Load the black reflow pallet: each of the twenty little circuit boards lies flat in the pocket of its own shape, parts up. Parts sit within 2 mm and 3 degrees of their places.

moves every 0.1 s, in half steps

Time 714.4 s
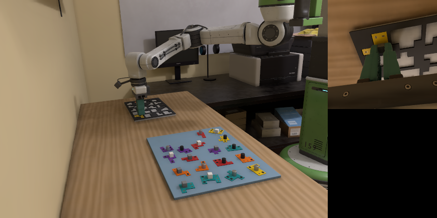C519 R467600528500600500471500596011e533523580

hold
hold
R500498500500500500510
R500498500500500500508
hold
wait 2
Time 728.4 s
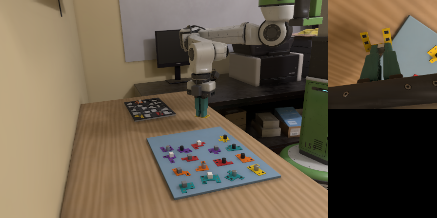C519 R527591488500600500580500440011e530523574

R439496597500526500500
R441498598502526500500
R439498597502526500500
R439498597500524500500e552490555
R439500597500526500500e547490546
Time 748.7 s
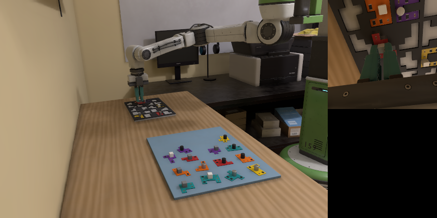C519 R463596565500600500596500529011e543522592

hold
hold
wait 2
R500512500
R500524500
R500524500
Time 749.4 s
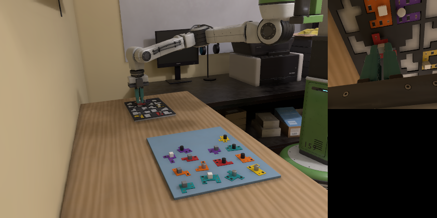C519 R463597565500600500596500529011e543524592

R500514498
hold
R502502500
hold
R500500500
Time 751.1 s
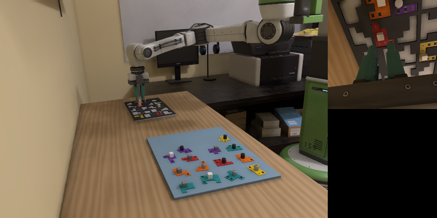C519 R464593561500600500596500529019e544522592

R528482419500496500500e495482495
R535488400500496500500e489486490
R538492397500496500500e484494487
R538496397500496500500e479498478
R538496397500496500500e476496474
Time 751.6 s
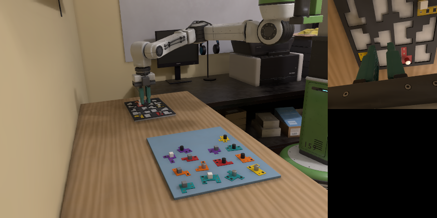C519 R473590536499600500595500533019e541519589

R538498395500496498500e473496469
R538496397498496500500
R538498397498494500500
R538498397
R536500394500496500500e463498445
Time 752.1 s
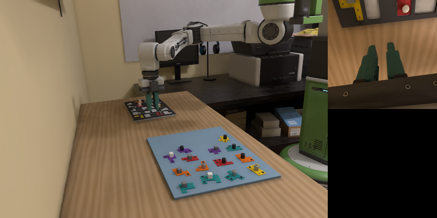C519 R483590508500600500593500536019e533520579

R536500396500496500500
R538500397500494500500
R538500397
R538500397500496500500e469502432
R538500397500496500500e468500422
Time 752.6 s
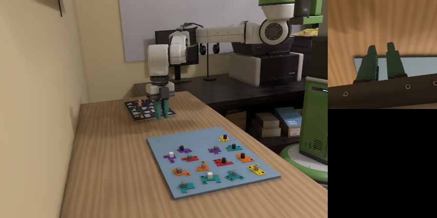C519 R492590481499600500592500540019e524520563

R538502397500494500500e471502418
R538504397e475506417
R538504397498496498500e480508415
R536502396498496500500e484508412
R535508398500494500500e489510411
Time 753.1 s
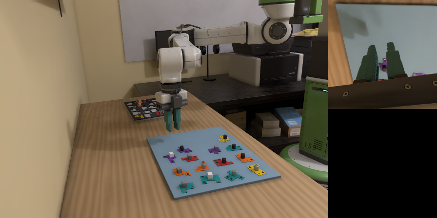C519 R502591454500600500590500544019e518522540

R535512402e493510410
R530518420500496500500
R521520445
R511520469
R504510487
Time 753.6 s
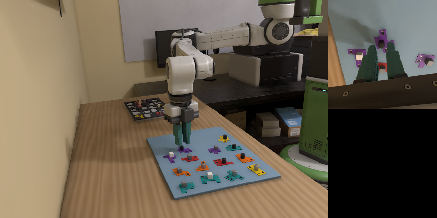C519 R507596438500600501589500546019e517525523

hold
hold
R500512500
R500524500
R502524500
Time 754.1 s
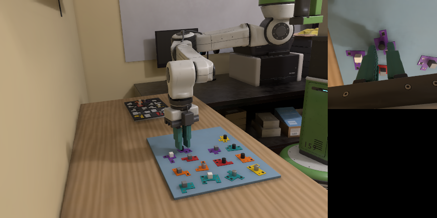C519 R507598438500600500589500546019e517527523

R500514500
R500506500
hold
hold
R500498500500500500488
hold
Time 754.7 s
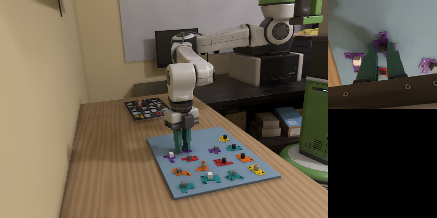C519 R507600438500600500589500546019e517528522

hold
hold
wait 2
R500496500
R502478500
R501460504e497470506
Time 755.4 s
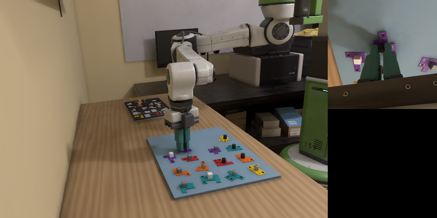C519 R508599438500600500589500546010e517528523

R495458519
R489468539
R483478566498502500500
R477484591500504500500
R472490605500504500500e510490597
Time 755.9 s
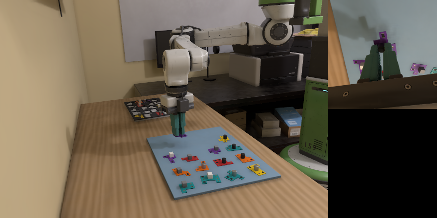C519 R504591451500600500589500545010e517523536

R472492605500504500500e515486594
R472496605500506500500e519488590
R472498605500506498500
R472498605500506498500
R474498605
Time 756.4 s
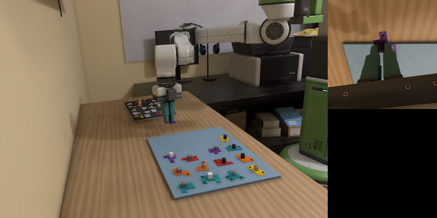C519 R497590478500600499591500540010e523521560

R475498603502504500500e535490579
R473498603502506500500e534486573
R473500603e537490571
R472502605500504500500e540496565
R472498605500506500500
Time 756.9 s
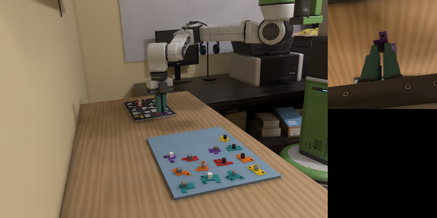C519 R490590506500600500593500537010e533519579

R472500605500506500500
R472502605502504500500
R472504605502504500500e539496545
R472504605500506500500e538494541
R473504603500506502500e535498536
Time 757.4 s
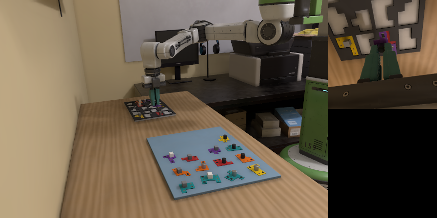C519 R482591533500600500595500532010e544519592

R475508599e531502532
R479514592502504500500
R482518570
R488522545500502500500
R494516521
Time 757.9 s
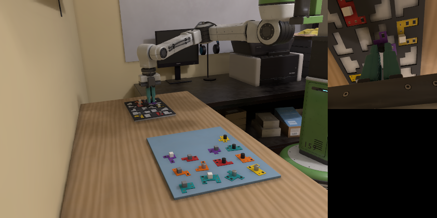C519 R477595554500600500596500530010e550521598

hold
hold
hold
hold
R500512498500502500500
R500524498
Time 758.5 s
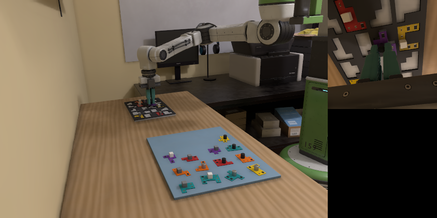C519 R477597554500600500596500529010e550522598

R500524498
R500514498
R500506498
R500502500
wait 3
R500500500500500500510
R500500500500500500508
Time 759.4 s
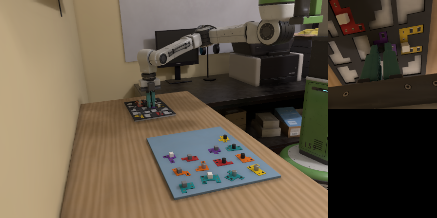C519 R477600554500600500596500529010e550524598

hold
hold
hold
hold
R502488500
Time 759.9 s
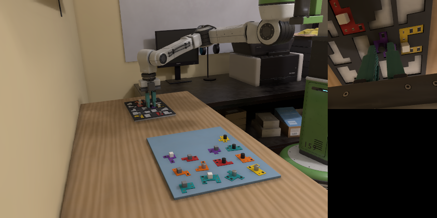C519 R477600554500600500596500529018e550525598

R502466500e500474502
R505456493500498500500
R516462478500492500500
R532474457500484500500
R548482431500476500500
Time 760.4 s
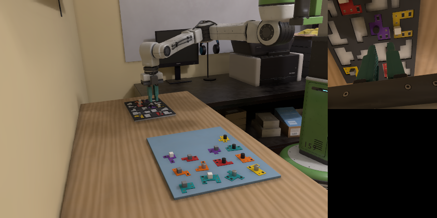C519 R482592548500600500593500536018e550519598

R559488417500470500500e492490497
R562492411500466500500
R564496411500464500500
R564500411500464498500e479498482
R561496413500464500500e474494475
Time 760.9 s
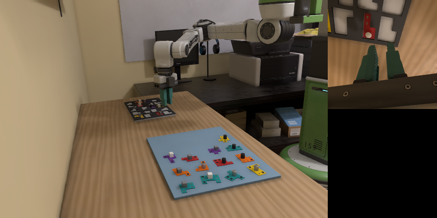C519 R498590525500600501578500563018e547518595

R561496413498464500500e472496473
R564498411498464498500e467500468
R564500411500464498500e460502459
R562500411500464500500e457506452
R562502411500464500500e455504444
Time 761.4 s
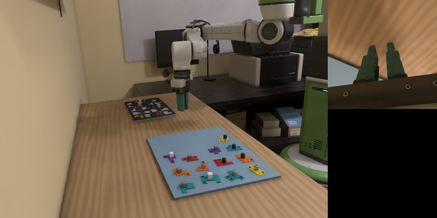C519 R514590502500600500553500585018e537518585

R561500413500464500500
R563500413500464500500
R563502413498464500500
R564502411498464498500
R563504413500464498500
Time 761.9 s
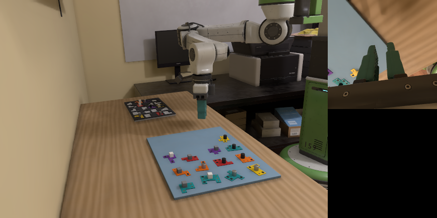C519 R529590481500600500526500597018e526520566

R561504413500464500500e462506398
R561508415500464500500e468506401
R558510418498466500500e476512401
R548516431498472500500e484514414
R535522451500480500500e490516436
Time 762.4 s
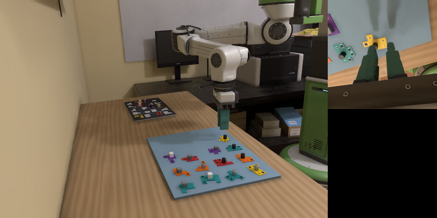C519 R545594459500600500494500600018e518522541

R519520473500488500500
R508510489
hold
hold
hold
R500512500
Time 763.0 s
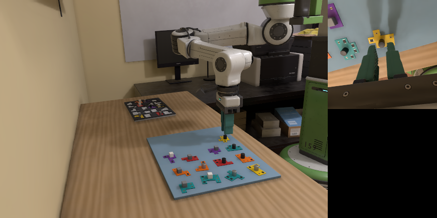C519 R546596456500600500490500600018e517524536

R500524498
R500524498
R502514500500500500488
R500506500
R500502500
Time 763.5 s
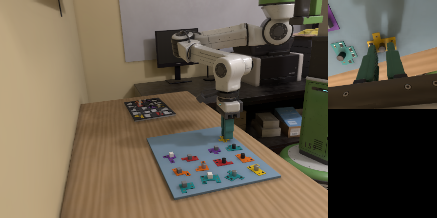C519 R546600456500600500490500600018e518528536

hold
hold
hold
R500496502
R500478502
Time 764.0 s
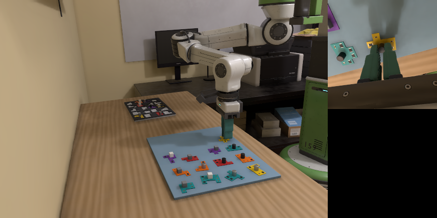C519 R546600456500600500490500600010e518528536

R500460502500502500504
R490458512500508500500
R475468530500518500500
R454478555500532500500
R439484573500546500500e519484590
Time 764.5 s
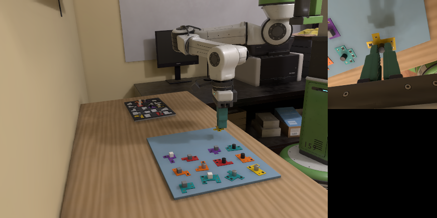C519 R541592462500600500503500600011e519522545

R431490584500554500500e526484598
R429494583500558500500
R429496583500560500500
R429496583500560500500
R429498583500560500500
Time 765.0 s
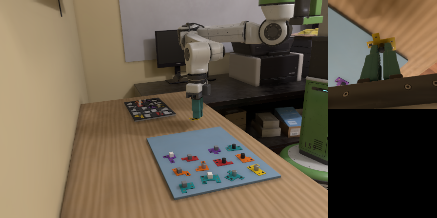C519 R523590484500600499553500585011e527521570

R431498584502560500500e538492565
R431498584502560500500e535488557
R429500583500560500500
R429500583500560500500
R429498583500560500500
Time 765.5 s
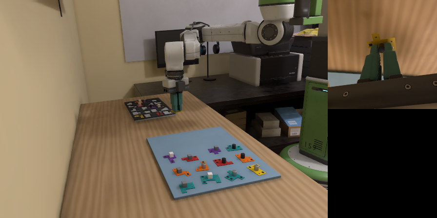C519 R506590504500600499587500550011e537520585

R432498582502560500500
R431500584502560500500e522494526
R429500583500560502500
R429500583500560502500
R429498583500558500500
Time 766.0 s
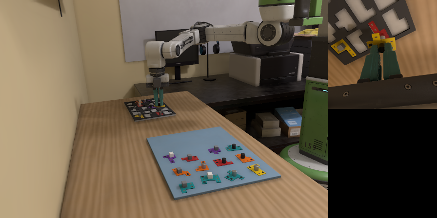C519 R486590528500600499600500491011e543521592

R431500584502558500500e505500505
R431500584502560500500e500496500
R430502582500560500500e493500493
R430504582500560500500e490508488
R429500583502560502500e485508483
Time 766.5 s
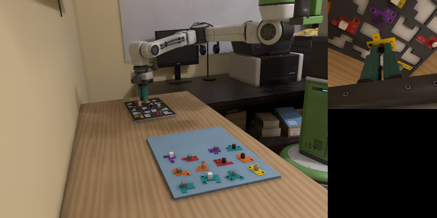C519 R468590550501600499581499441011e542521591

R429506583502560502500e478508476
R432508582500560500500e475508469
R434508578500556500500e468510460
R437510573502552502500e463512453
R452518555502540502500
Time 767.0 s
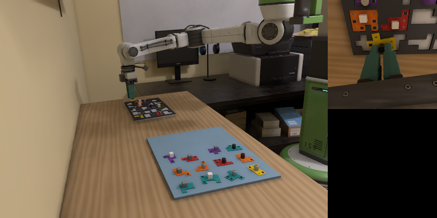C519 R450593571501600499540499409011e535524582

R470522535502526500500
R485514516502512500500
R493506503
hold
hold
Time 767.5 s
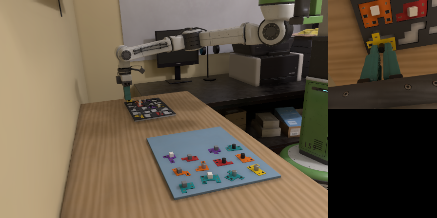C519 R446596576500600500529500404011e532526577

hold
hold
R500510500
R500522500
R500524498
R500514500
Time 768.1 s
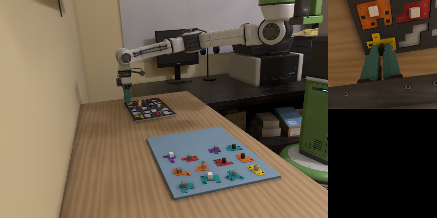C519 R446599575500600500529500404011e531528576

R500506500
hold
hold
hold
R502500500500500500510
R502500500500500500508
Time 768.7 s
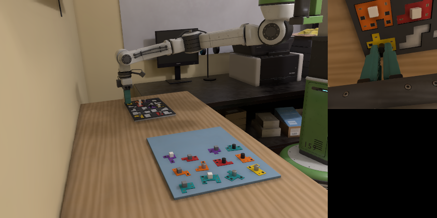C519 R446600575500600500529500404011e531529576

hold
hold
R500498500
hold
R500488500
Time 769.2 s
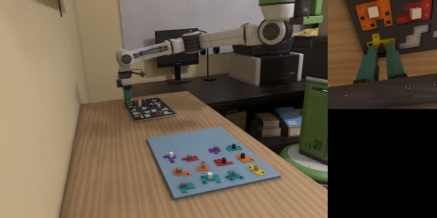C519 R446600575500600500529500404019e531529576

R500468500
R504456490500502500500
R511462473500506500500e509476518
R519474444500514500500e516476523
R530482416500524500500e514482523
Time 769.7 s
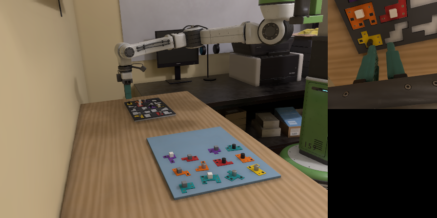C519 R449592567500600500522500402019e533524579

R538488397500530500500e513490518
R541492391498534500500e505494509
R541496391498534500500e500494500
R539494391498536500500e493494491
R539498389500536500500e488498484
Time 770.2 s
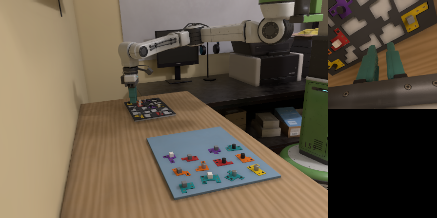C519 R459590539500600500492500400019e534521581

R539500391500536500500e484502477
R540498391498536498500e482504473
R539494391498536500500e481498468
R540502391498536500500e476500462
R539500391500536500500
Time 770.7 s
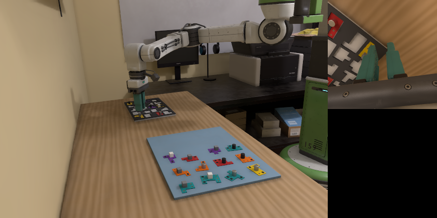C519 R469590510500600500460500408019e529521574

R539500391500536500500
R539498391500536500500
R540500393498536500500e475502443
R540500391498536500500e473500433
R539500391500536500500e475500429
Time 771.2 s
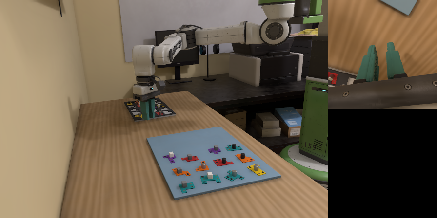C519 R480590482500600500433500426019e522522559

R539502391500536500500e478508425
R538500393498536500500e481510422
R540502391498536500500e485508420
R540504391500536500500e487504411
R539506391500534500500e491508407
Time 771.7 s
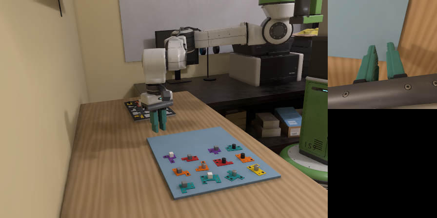C519 R490591453500600500413500451019e518524537

R538506395500534500500e497510410
R537510399498534500500e501510411
R530516416498528500500
R520522440500518500500
R512520467500510500500
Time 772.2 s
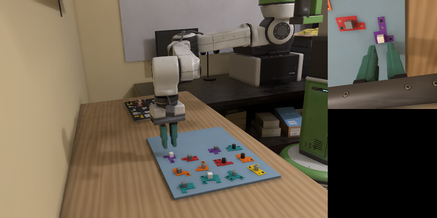C519 R497595432500600500404500472019e518527516

R506510487
hold
hold
R500514500500502500500
R500526498
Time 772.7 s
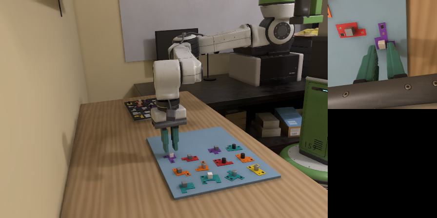C519 R498598431500600500403501474019e518529514

R502526498
R500516500500500502488
hold
hold
hold
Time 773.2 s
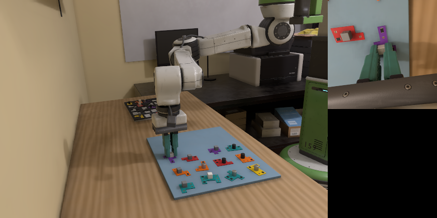C519 R498601431500600500403500474011e519532514

hold
hold
R500496500
R502476500
R500456502500498500500e497472508
R495454515500490500500e495466519
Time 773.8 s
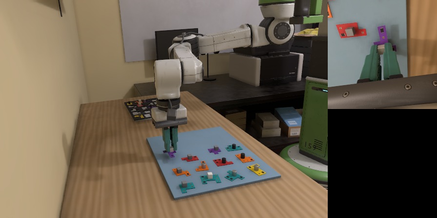C519 R498595431499600500404499473011e518529514

R488466535500478500500
R480480561500458498500
R470484582500442498500
R466490594500432500500e498488583
R466492594500426500500e503488582
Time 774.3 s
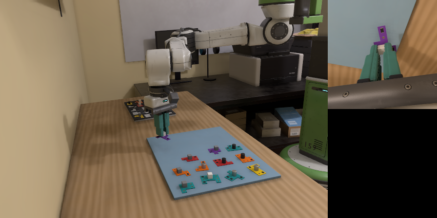C519 R492591447500600500421500438011e517525530

R466496594500424500500e507488580
R466496594500424500500e509490577
R468498594502422500500e512490573
R468498594502422500500e515494569
R468498594502422500500e516494563
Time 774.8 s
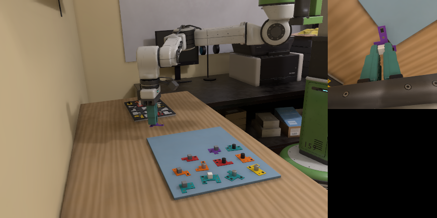C519 R482590474500600500486500401011e520522550

R466498594500424500500e518494562
R466502594500424500500e520496560
R466500594500422500500e521492556
R466500594502422500500
R466500594502422500500
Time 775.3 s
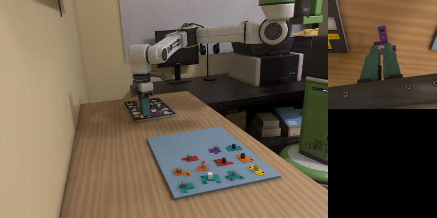C519 R473590499500600500553500415011e525521565

R466500594500422500500
R466500594500424500500e525496545
R468502594500424500500e524494540
R466502594500422502500e519498534
R466506594500422500500e519502530
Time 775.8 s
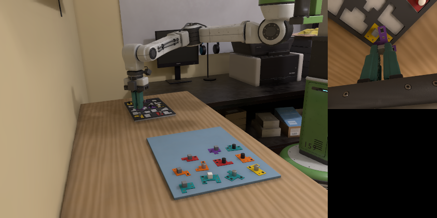C519 R465591524500600499595500468011e531521576

R466504592502422500500e518502525
R469508588502426500500e513502518
R472514583500432500500e513508516
R477514563500448502500
R487524540502466502500
